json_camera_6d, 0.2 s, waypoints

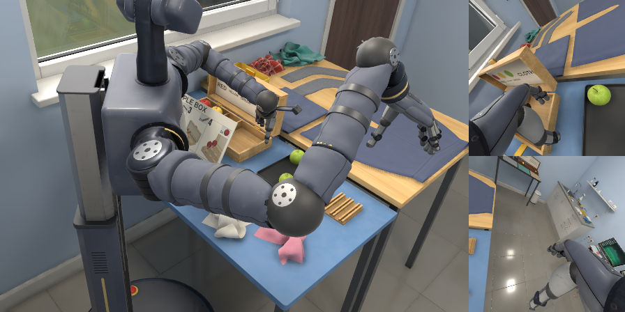R 343 -28 951, -7 80 60, 99 0 11, 96, tips 15 -12 123, 21 106 124, 4 106 125, -13 107 122, -28 104 102. L 124 -82 1684, -7 79 60, -16 59 -79, 67, tips 15 -6 124, 24 -88 125, 6 -88 126, -10 -40 66, -21 -39 59. Base. Camera 1061, 7 -80 -60
{"right": {"position": [0.343, -0.028, 0.951], "rotation": [-0.087, -0.604, 0.792, 0.994, 0.003, 0.111], "gripper": 0.096, "thumb": [0.015, -0.012, 0.123], "index": [0.021, 0.106, 0.124], "middle": [0.004, 0.106, 0.125], "ring": [-0.013, 0.107, 0.122], "little": [-0.028, 0.104, 0.102]}, "left": {"position": [0.124, -0.082, 1.684], "rotation": [0.984, 0.154, -0.089, -0.164, 0.589, -0.792], "gripper": 0.067, "thumb": [0.015, -0.006, 0.124], "index": [0.024, -0.088, 0.125], "middle": [0.006, -0.088, 0.126], "ring": [-0.010, -0.040, 0.066], "little": [-0.021, -0.039, 0.059]}, "base": [0.000, 0.000, 0.000]}

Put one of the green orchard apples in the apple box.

{"right": {"position": [0.343, -0.028, 0.952], "rotation": [-0.087, -0.604, 0.792, 0.994, 0.004, 0.112], "gripper": 0.096, "thumb": [0.015, -0.012, 0.123], "index": [0.021, 0.106, 0.124], "middle": [0.004, 0.106, 0.125], "ring": [-0.013, 0.107, 0.122], "little": [-0.028, 0.104, 0.102]}, "left": {"position": [0.169, -0.070, 1.685], "rotation": [0.984, 0.152, -0.091, -0.164, 0.589, -0.791], "gripper": 0.068, "thumb": [0.015, -0.005, 0.124], "index": [0.024, -0.088, 0.125], "middle": [0.006, -0.088, 0.126], "ring": [-0.010, -0.040, 0.066], "little": [-0.021, -0.039, 0.059]}, "base": [0.000, 0.000, 0.000]}
